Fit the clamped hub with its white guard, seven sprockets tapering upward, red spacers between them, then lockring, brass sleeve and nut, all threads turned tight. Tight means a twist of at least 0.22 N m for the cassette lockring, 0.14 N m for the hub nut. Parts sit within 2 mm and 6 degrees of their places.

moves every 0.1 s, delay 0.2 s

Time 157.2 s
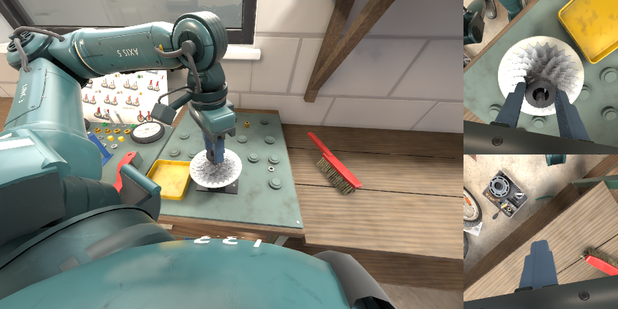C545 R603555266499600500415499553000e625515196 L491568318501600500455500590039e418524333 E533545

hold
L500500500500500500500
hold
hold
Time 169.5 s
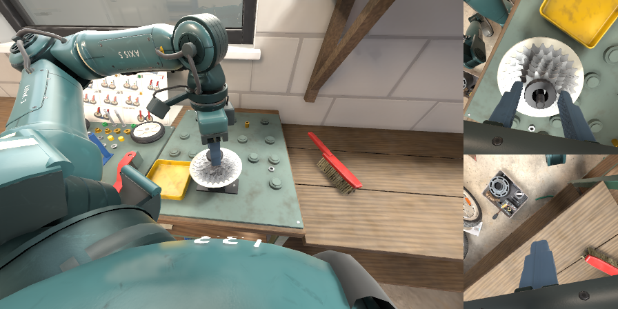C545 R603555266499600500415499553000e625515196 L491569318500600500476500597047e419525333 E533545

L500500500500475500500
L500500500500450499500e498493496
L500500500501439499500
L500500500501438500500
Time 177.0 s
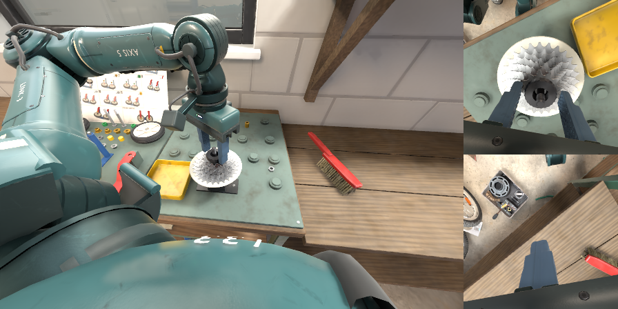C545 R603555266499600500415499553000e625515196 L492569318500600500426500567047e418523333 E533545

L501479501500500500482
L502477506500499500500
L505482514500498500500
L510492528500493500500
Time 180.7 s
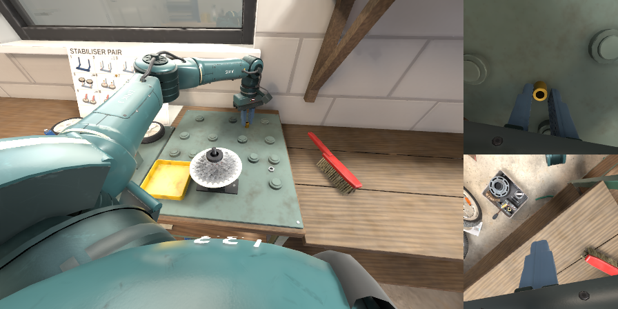C545 R603555266499600500415499553000e625515196 L518597393500600500412500453018e459535345 E533545

hold
L500499500
L500495500
L499489497
L497484491
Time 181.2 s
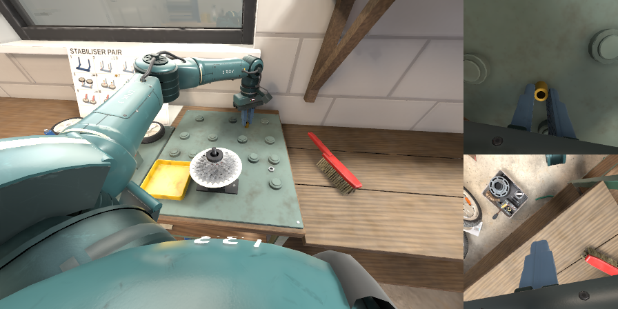C545 R603555266499600500415499553000e625515196 L517597393500600500412500453017e460535345 E533545

L493477482500497500500
L489470471500493500500
L488468465500488500500
L488471465499484500500e473483494
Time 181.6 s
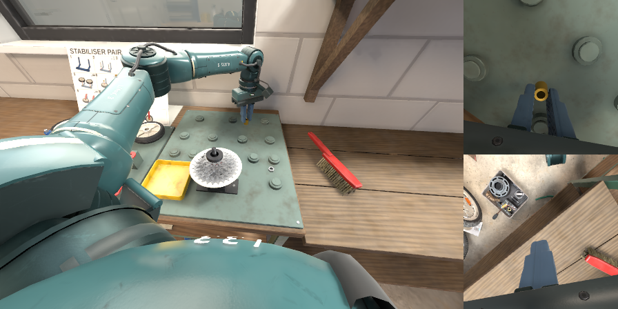C545 R603555266499600500415499553000e625515196 L516589388500600501413501451017e455532345 E533545

L488474466499481501500e477484493
L488476467499480501500e479486493
L488478467499480500500
L488479466499480500500
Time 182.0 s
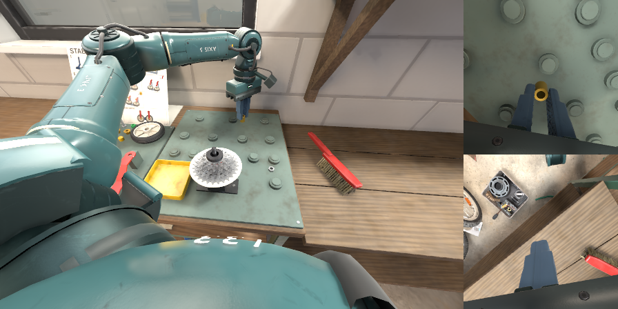C545 R603555266499600500415499553000e625515196 L511576373500600501427500432017e443524342 E533545

L488480466500480500500
L489480466500481500500
L488481465500481500500
L488482465499480500500
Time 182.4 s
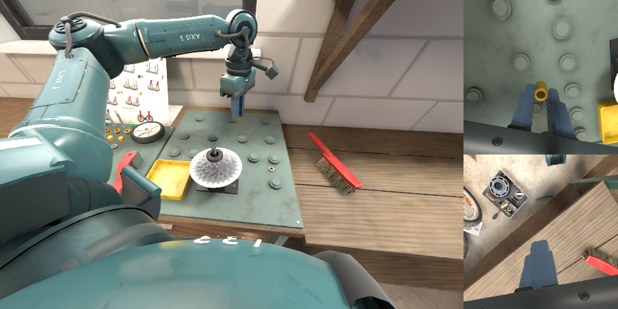C545 R603555267499600500415499553000e625515196 L505567357500600501452501412017e432520338 E533545

L488484465499480500500e485491491
L488485464499480500500
L487485463499481501500
L486486461499481500500
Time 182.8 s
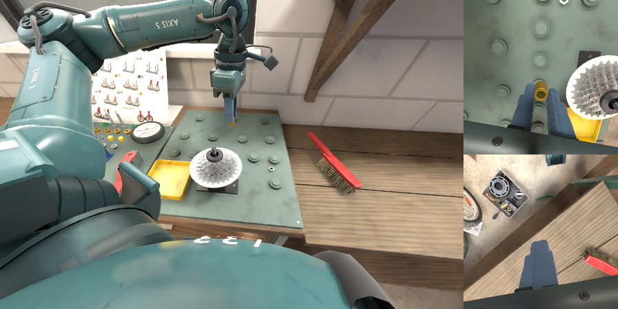C545 R603555266499600500415499553000e625515196 L501561344501600501476501403017e427518335 E533545

L486489459500483500500
L485492456500487500500
L487499462499492501500e490495492
L492506475499496500500
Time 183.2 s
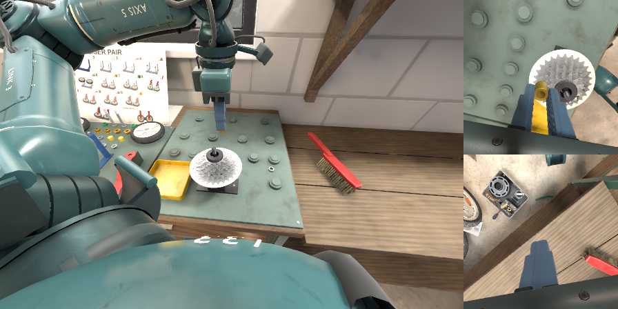C545 R603555266499600500415499553000e625515196 L495556327500600501501501400017e421515332 E533545

L496509487
hold
hold
hold
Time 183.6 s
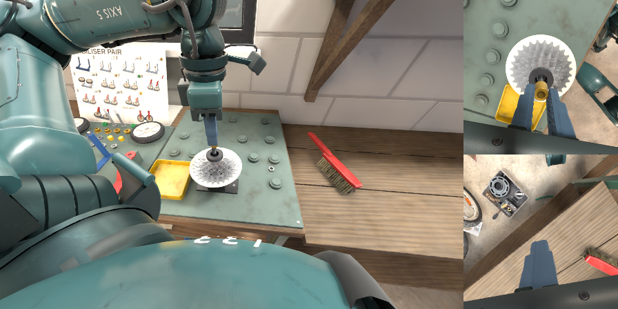C545 R603555266499600500415499553000e625515196 L491557317500600500507500400017e418515329 E533545

L500501500
L500502501
L499502501
hold
hold
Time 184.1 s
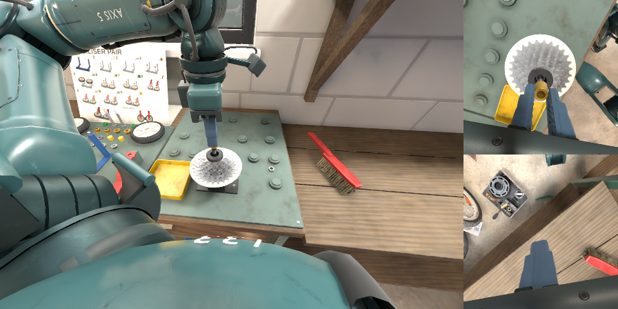C545 R603555267499600500415499553000e625515196 L492558318500600500507500400017e418515330 E533545

hold
L501501500
L500502500
L500503499
L500503500
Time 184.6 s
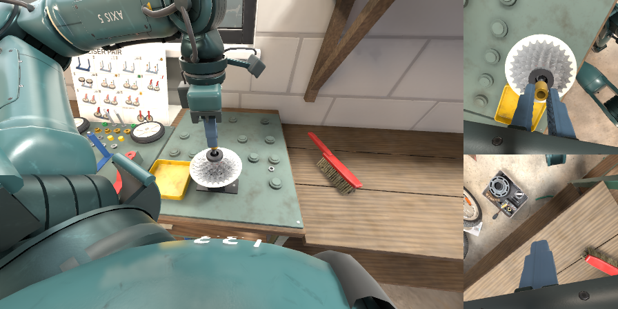C545 R603555266499600500415499553000e625515196 L491558318500600500507500400017e418515329 E533545

L500503500
L500504500
L500506500
L500506500
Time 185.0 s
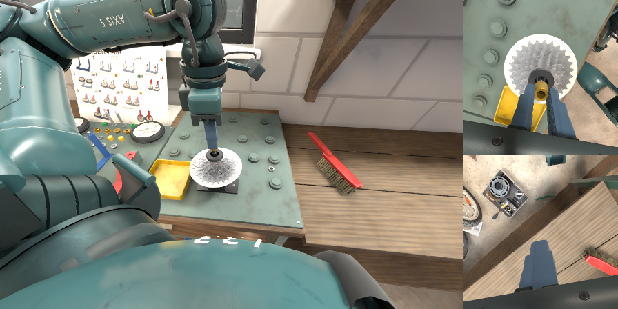C545 R603555266499600500415499553000e625515196 L491560318500600500507500400017e418516330 E533545

L500506500
L500505500
L500506500
L500506500
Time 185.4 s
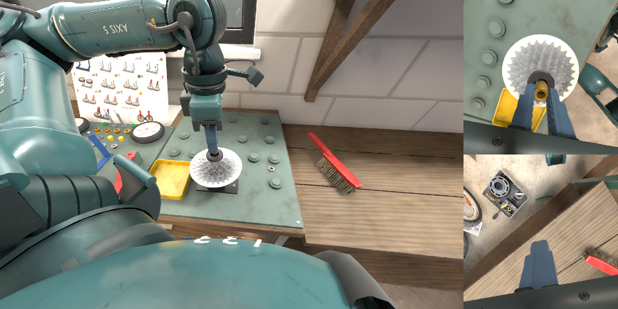C545 R603555266499600500415499553000e625515196 L491562318500600500507500400017e417517330 E533545

L500506500
L500505500
L500505500
L500506500
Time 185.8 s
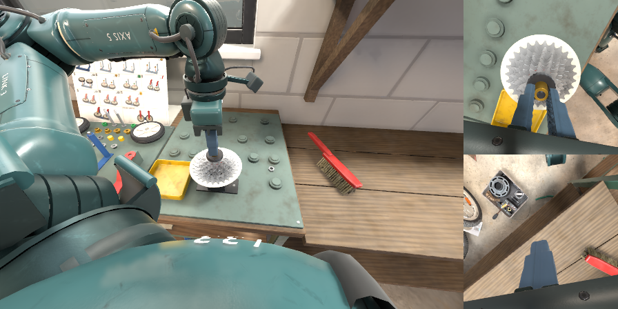C545 R603555266499600500415499553000e625515196 L491565318500600500507500400017e417518330 E533545

L500505500
L500503500
hold
hold
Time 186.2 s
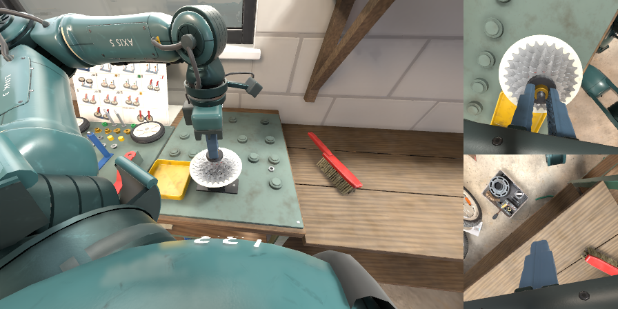C545 R603555267499600500415499553000e625515196 L491567318500600500507500400017e417519331 E533545

L500501500500500500510
L500500500500499500508
L500499500
L500495500
L501486500
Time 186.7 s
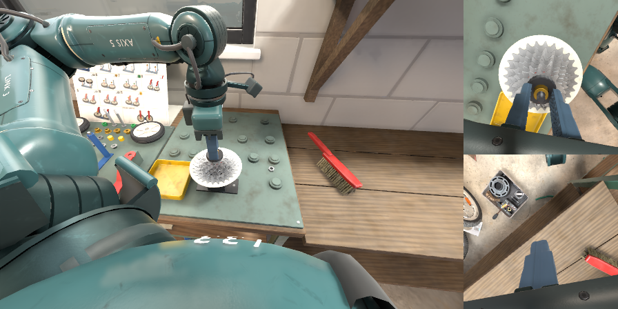C545 R603555266499600500415499553000e625515196 L491567318500600500507500400025e417519331 E533545

L503479501
L510482503500498500500
L518490506500494500503e517485504
L525500509500489500500e523486506
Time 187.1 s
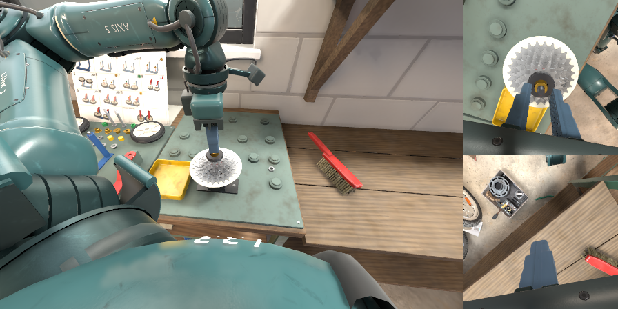C545 R603555267499600500415499553000e625515196 L492561318501600500508500400025e418517330 E533545

L528508510500484500500e526490508
L528514510500481500500e526493508
L526516510500480500500
L525517509500481500500
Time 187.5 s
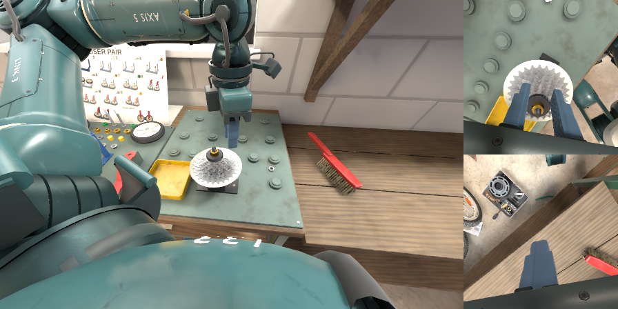C545 R603555266499600500415499553000e625515196 L503562322500600500526500403028e427512333 E533545

L524518508501481499500
L523519508501481499500
L523519508500481500500
L522520508500481500500
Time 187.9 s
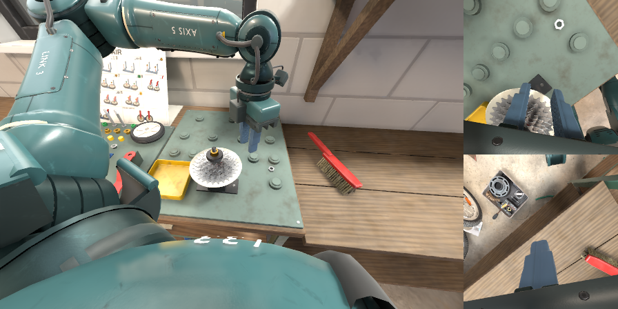C545 R603555266499600500415499553000e625515196 L513569325500600500552500415028e437510336 E533545

L522520508500480500500
L520521507500480500500
L520523507500481499500e522502503
L522527508501483499500
